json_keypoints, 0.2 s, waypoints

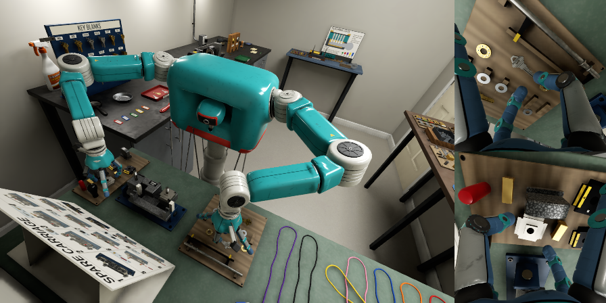R 458 -233 45, 0 0 -100, -78 63 0, 54, tips 0 -34 123, 96 0 109, 0 33 123, -96 0 109. L 462 248 69, 0 0 -100, 99 -14 0, 16, tips 0 15 123, 94 0 111, 0 -14 123, -94 0 111. Base. Camera 777 318 661, -73 -24 -64, -41 90 14
{"right": {"points": [458.4, -232.3, 164.9, 486.7, -255.7, 44.9, 429.4, -209.3, 45.0], "thumb": [0.0, -33.7, 123.4], "index": [96.2, 0.0, 108.6], "middle": [0.0, 33.4, 123.3], "ring": [-96.2, 0.0, 108.7]}, "left": {"points": [461.3, 248.1, 188.7, 479.5, 245.4, 68.8, 444.1, 250.4, 68.6], "thumb": [0.0, 14.8, 123.2], "index": [93.9, 0.0, 110.6], "middle": [0.0, -14.4, 123.3], "ring": [-93.9, 0.0, 110.7]}, "base": [0.0, 0.0, 0.000]}

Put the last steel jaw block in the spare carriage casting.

{"right": {"points": [458.3, -232.6, 148.5, 486.6, -256.0, 28.4, 429.4, -209.5, 28.5], "thumb": [0.0, -33.8, 123.4], "index": [96.6, 0.0, 108.5], "middle": [0.0, 33.6, 123.2], "ring": [-96.5, 0.0, 108.5]}, "left": {"points": [461.1, 248.0, 188.8, 479.4, 245.4, 68.8, 443.8, 250.3, 68.7], "thumb": [0.0, 14.6, 123.1], "index": [96.5, 0.0, 108.1], "middle": [0.0, -14.7, 123.4], "ring": [-96.5, 0.0, 108.1]}, "base": [-0.1, 0.0, 0.000]}
